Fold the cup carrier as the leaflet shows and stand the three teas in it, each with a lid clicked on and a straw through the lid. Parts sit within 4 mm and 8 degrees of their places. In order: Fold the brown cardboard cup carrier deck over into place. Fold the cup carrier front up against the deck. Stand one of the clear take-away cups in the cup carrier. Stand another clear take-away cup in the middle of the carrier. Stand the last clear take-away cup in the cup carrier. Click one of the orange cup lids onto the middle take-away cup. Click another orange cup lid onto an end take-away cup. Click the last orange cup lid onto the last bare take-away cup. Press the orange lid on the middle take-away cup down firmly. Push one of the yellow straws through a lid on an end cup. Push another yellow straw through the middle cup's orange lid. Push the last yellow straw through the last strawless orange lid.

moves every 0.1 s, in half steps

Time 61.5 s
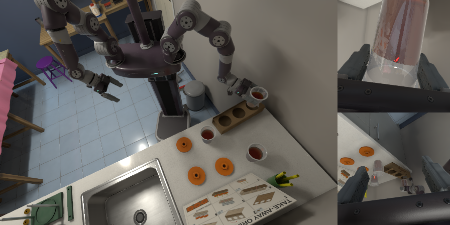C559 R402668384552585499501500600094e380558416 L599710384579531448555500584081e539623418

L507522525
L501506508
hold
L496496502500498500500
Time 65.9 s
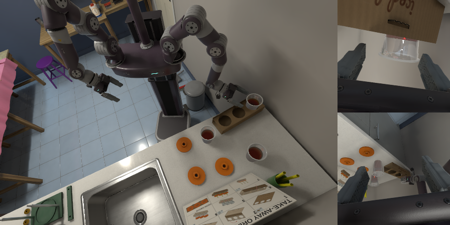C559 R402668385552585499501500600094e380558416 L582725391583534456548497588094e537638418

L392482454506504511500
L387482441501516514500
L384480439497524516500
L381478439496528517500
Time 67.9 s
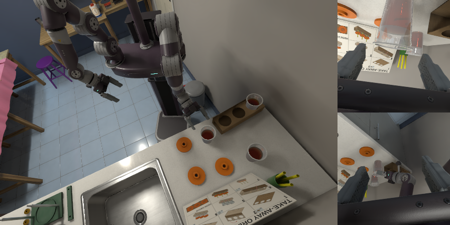C559 R401669384553585499501500600094e380558416 L514722349550545426583500556094e485629379

L518558470478502486500
L519550472481500489500
L521536473485500493500
L521524470491502495500
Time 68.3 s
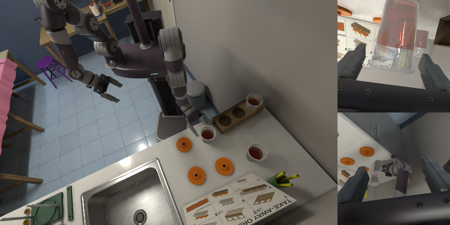C559 R401669384552585499501500600094e380558416 L518730344553534422583500556094e487642379

L522516469
L522510466497500497500
L521508470
L513504482
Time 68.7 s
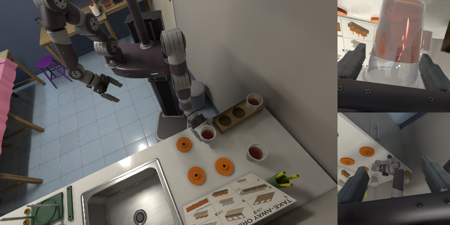C559 R401669384553585499501500600094e380558416 L522733337553531421583500556094e492646378

hold
hold
hold
hold
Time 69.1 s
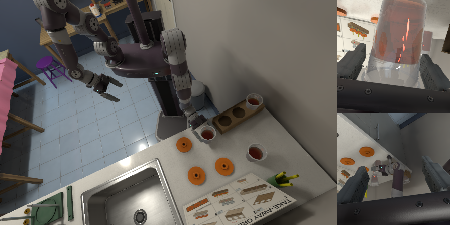C559 R401669384553585499501500600094e380558416 L523733337553531421583500556094e492646378

L500500503
L500500503497500500497
hold
L500498503500500500497
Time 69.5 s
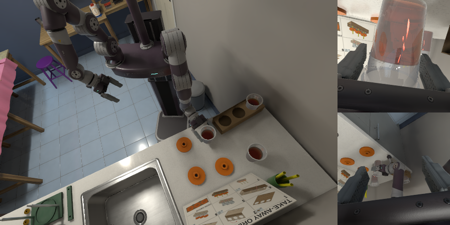C559 R401669384553585499501500600094e380558416 L523733337553531421583500556088e492647378

hold
L499498502500500500497
hold
L499498502500500500497
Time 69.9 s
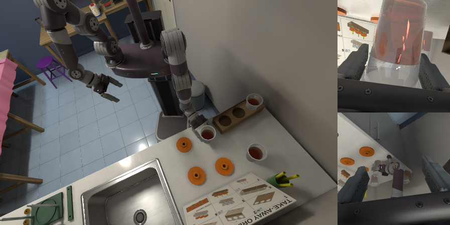C559 R401669384553585499501500600094e380558416 L523733337553531421583500556082e492647378

hold
L500498503500500500497
hold
L500486503500500500497
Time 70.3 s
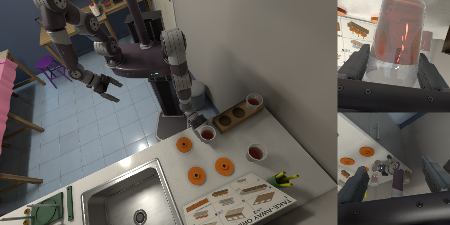C559 R401669384553585499501500600094e380558416 L523733337553531421583500556081e492647378

L500466503500500500497
L510446506498496499497
L525436517498490499500
L545436531498482499497
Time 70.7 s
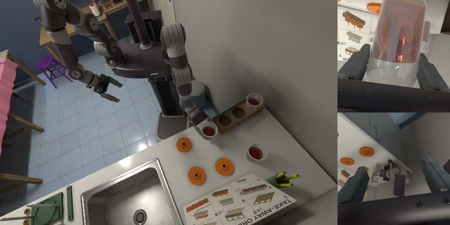C559 R401669384553585499501500600094e380558416 L526722339556531424580500559080e493638378

L568438543498476499500
L585446555498474499500
L592454559498472499497
L594462563498472499500
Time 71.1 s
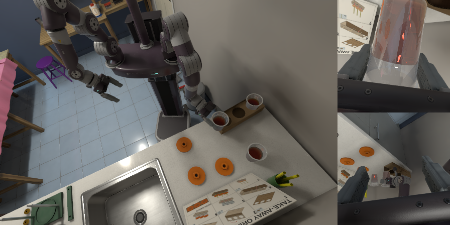C559 R402669384553585499501500600094e380558416 L543712350570531435568500573079e503627382

L592468561498472499500
L592474564498472499500
L597478565498472499497
L592486564500472500500
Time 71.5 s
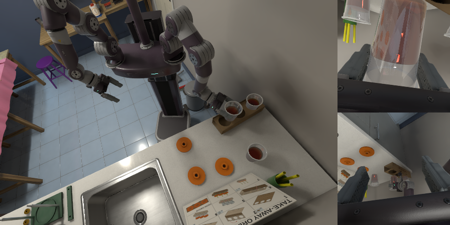C559 R402669384553585499501500600094e380558416 L565708365582531451551500586079e519621392

L589494562498472499500
L575508554498476499500
L554522542500480500500
L530520526500486500500
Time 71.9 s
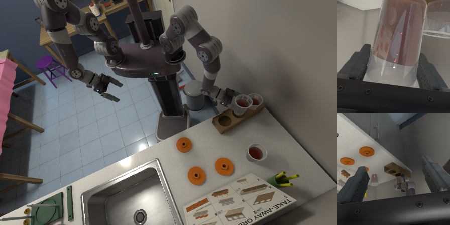C559 R402668384552585499501500600094e380558416 L577711374587531463539500592079e525624396

L512510513
hold
hold
hold
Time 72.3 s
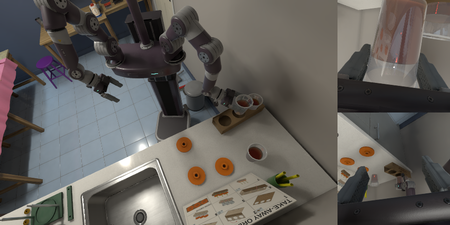C559 R402669384552585499501500600094e380558416 L578712374588531464538500593079e526625396

L492512503
L489530506
L490544505
L495550503
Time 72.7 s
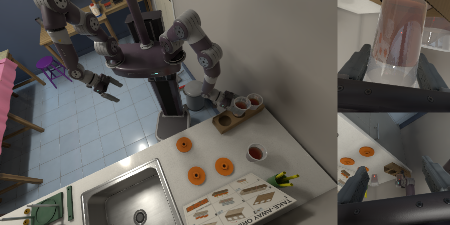C559 R402669384552585499501500600094e380558416 L577719375588531464538500593079e526631395

L497554503
L497552503
L497540503
L499530504
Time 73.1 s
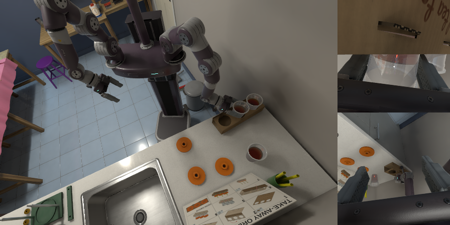C559 R402669384552585499501500600094e380558416 L577729375588530464538500593079e526643395

L500522506
L499516504
L499508504
L497508503502500501512
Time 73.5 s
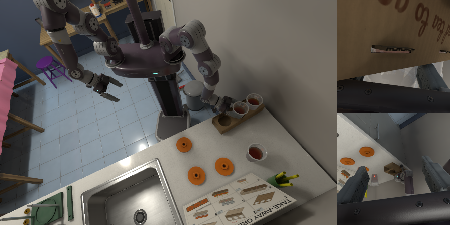C559 R401669384553585499501500600094e380558416 L577732375588530464538501593079e526646396

hold
hold
hold
L502500501
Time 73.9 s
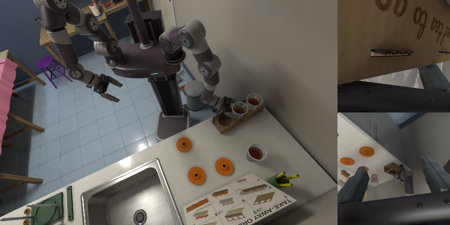C559 R401669384553585499501500600094e380558416 L577733375588531465537499593091e526646395

hold
hold
L485488508
L464478517
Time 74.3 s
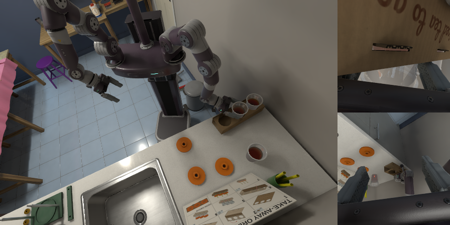C559 R402669384552585499501500600094e380558416 L575731376588531464537500593091e526646395

L448472524
L441468525500500500503
L437456517502502501500
L442442497503506503500
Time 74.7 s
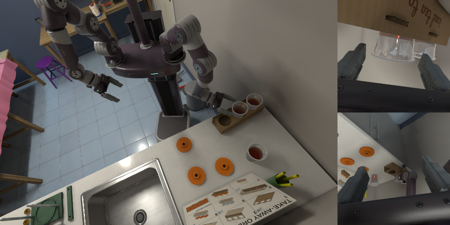C559 R402669384552585499501500600094e380558416 L563724380587533464539500592094e520639393

L457436455505508507500
L473436413506510511500
L488448386508512512500
L497462375507514514500
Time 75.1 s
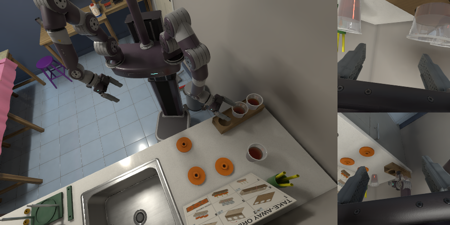C559 R401669384552585499501500600094e380558416 L558712361581541459546499589094e511622385

L506476371507514514500
L512486373507514514500
L519496374508514515500
L524504378508514515500
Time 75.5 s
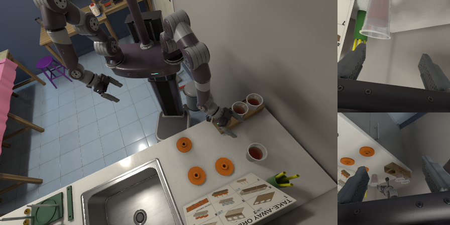C559 R401669384552585499501500600094e380558416 L562711334573550454554499584094e510615379

L526516400506512511500
L525522432505510510500
L516514463
hold
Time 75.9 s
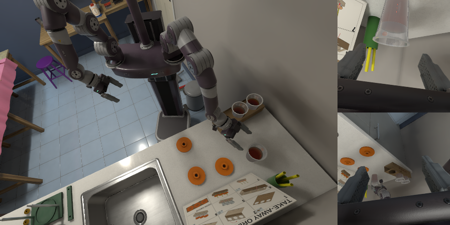C559 R402669384552585499501500600094e380558416 L567714321568556452558499581094e513620375

L497498503
hold
L502502501498502499500
L509522492494502492500
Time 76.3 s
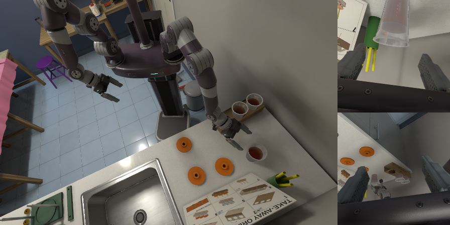C559 R401669384553585499501500600094e380558416 L567715321568554451559500581094e514620375

L520542483488500484500
L528556477483500480500
L531558474483502480500
L529548475486502483500
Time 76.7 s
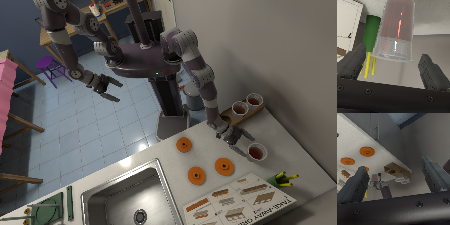C559 R402669384552585499501500600094e380558416 L574727315574540446559500581094e515639374

L528532480489500485500
L528520480492500491500
L528514480494502495500
L530510478495502496500
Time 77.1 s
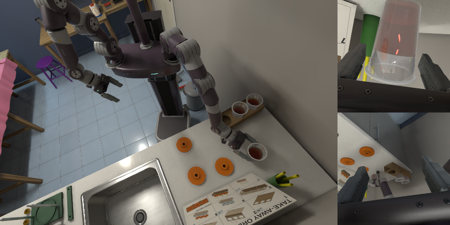C559 R402669384552585499501500600094e380558416 L580732310576532444559500581094e517653374

L528508480
L519502487498500499500
hold
hold
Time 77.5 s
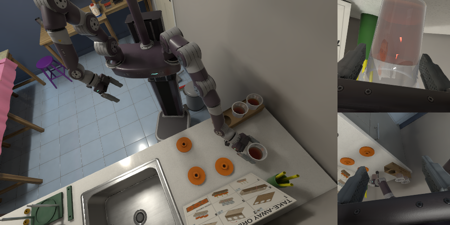C559 R402669384552585499501500600094e380558416 L584733308577531444559500581094e518658375

hold
L499498502
hold
L499498502500500500497
